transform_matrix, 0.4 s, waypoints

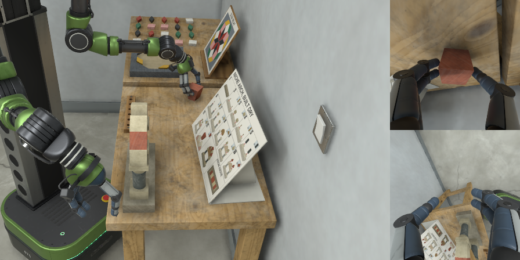R 692 -350 1017, 22 3 -97, -90 -39 -22, 61, tips 0 -39 145, 12 38 146, -12 38 146. L 370 504 806, 47 4 -88, -9 100 0, 57, tips 0 38 145, 12 -37 147, -12 -37 147. Base. Camera 1207 -760 1772, -43 66 -62, 81 58 7
right matrix: 0.385 -0.896 0.222 0.692 -0.921 -0.388 0.033 -0.350 0.056 -0.217 -0.975 1.017; gripper: 0.061; thumb: 0.000 -0.039 0.145; index: 0.012 0.038 0.146; middle: -0.012 0.038 0.146
left matrix: -0.880 -0.087 0.467 0.370 -0.076 0.996 0.043 0.504 -0.469 0.003 -0.883 0.806; gripper: 0.057; thumb: 0.000 0.038 0.145; index: 0.012 -0.037 0.147; middle: -0.012 -0.037 0.147
base: 0.000 0.000 0.000

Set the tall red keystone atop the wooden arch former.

right matrix: 0.385 -0.896 0.221 0.692 -0.921 -0.388 0.034 -0.350 0.055 -0.217 -0.975 1.017; thumb: 0.000 -0.040 0.145; index: 0.012 0.039 0.146; middle: -0.012 0.039 0.146
left matrix: -0.880 -0.085 0.467 0.370 -0.074 0.996 0.043 0.504 -0.469 0.003 -0.883 0.803; gripper: 0.049; thumb: 0.000 0.033 0.145; index: 0.012 -0.032 0.147; middle: -0.012 -0.032 0.147
